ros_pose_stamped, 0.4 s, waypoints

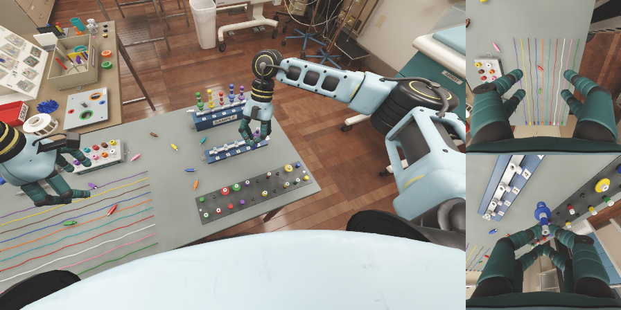R 422 -129 147, -40 19 -90, -57 -82 8, 4, tips 19 -7 129, 19 13 131, -19 4 130, -19 -5 130. L 314 304 253, 0 0 -100, -98 -19 0, 61, tips 18 38 131, 19 -39 131, -19 -38 131, -19 38 131. Base. Head -10 60. Camera 119 -11 608, 49 -9 -87, -17 -99 0
right_pose: {position: {x: 0.4216, y: -0.1288, z: 0.1467}, orientation: {x: -0.927, y: 0.302, z: 0.223, w: 0.028}}
right_gripper: {position: 0.0037}
right_thumb: {thumb_x: 0.0186, thumb_y: -0.0070, thumb_z: 0.1285}
right_index: {index_x: 0.0186, index_y: 0.0129, index_z: 0.1315}
right_middle: {middle_x: -0.0186, middle_y: 0.0044, middle_z: 0.1299}
right_ring: {ring_x: -0.0186, ring_y: -0.0048, ring_z: 0.1300}
left_pose: {position: {x: 0.3145, y: 0.3036, z: 0.2533}, orientation: {x: 0.770, y: -0.638, z: 0.001, w: 0.001}}
left_gripper: {position: 0.0607}
left_thumb: {thumb_x: 0.0183, thumb_y: 0.0383, thumb_z: 0.1312}
left_index: {index_x: 0.0186, index_y: -0.0385, index_z: 0.1309}
left_middle: {middle_x: -0.0186, middle_y: -0.0383, middle_z: 0.1311}
left_ring: {ring_x: -0.0186, ring_y: 0.0382, ring_z: 0.1313}
base: {forward: 0.0000, left: 0.0000, turn_left: 0.000}
head: {pan: -0.173, tilt: 1.050}

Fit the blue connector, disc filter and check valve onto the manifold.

right_pose: {position: {x: 0.4861, y: -0.1229, z: 0.1340}, orientation: {x: -0.937, y: 0.271, z: 0.222, w: 0.021}}
right_gripper: {position: 0.0000}
right_thumb: {thumb_x: 0.0187, thumb_y: 0.0161, thumb_z: 0.1145}
right_index: {index_x: 0.0186, index_y: -0.0300, index_z: 0.0995}
right_middle: {middle_x: -0.0186, middle_y: -0.0297, middle_z: 0.1006}
right_ring: {ring_x: -0.0186, ring_y: 0.0304, ring_z: 0.1006}
left_pose: {position: {x: 0.3141, y: 0.3039, z: 0.2531}, orientation: {x: 0.770, y: -0.638, z: 0.002, w: 0.002}}
left_thumb: {thumb_x: 0.0183, thumb_y: 0.0382, thumb_z: 0.1312}
left_index: {index_x: 0.0186, index_y: -0.0382, index_z: 0.1309}
left_middle: {middle_x: -0.0186, middle_y: -0.0388, middle_z: 0.1306}
left_ring: {ring_x: -0.0186, ring_y: 0.0382, ring_z: 0.1312}
base: {forward: -0.0002, left: -0.0002, turn_left: 0.000}
